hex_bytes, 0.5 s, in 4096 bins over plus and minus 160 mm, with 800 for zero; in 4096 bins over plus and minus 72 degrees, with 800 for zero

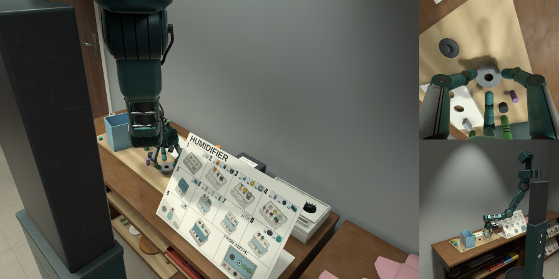R -136 703 957, 0 100 0, -98 0 19, 52, tips 0 -34 152, 30 17 152, -30 17 152. Base. Camera 752, 3 52 85, 100 -5 0

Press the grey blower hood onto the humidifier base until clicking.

7F880A8EE8008008008DE8007948008508237FF7BC8247FE800800800
